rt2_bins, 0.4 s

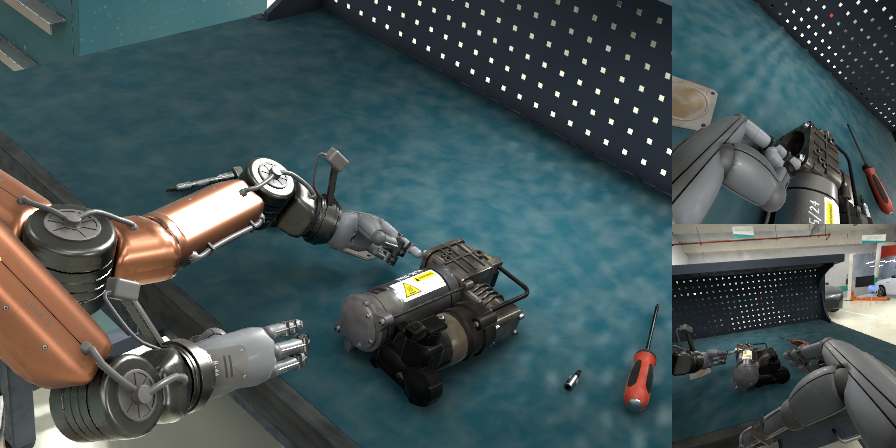R 502 -85 177, -4 86 -51, 97 15 18, 81, tips 13 -10 103, 18 89 104, 3 90 105, -11 90 102. L 676 254 72, 89 -41 -18, -29 -83 47, 0, tips 18 -37 67, 15 -38 104, 5 -37 62, -9 -34 55. Camera 592 -946 874, -1 84 -54, 99 8 9

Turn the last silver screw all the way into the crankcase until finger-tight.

0 128 128 128 128 128 128 0 128 128 128 128 128 128 128 128 128 128 128 128 134 134 126 128 128 128 255 128 128 128 128 128 128 128 128 128 128 128 128
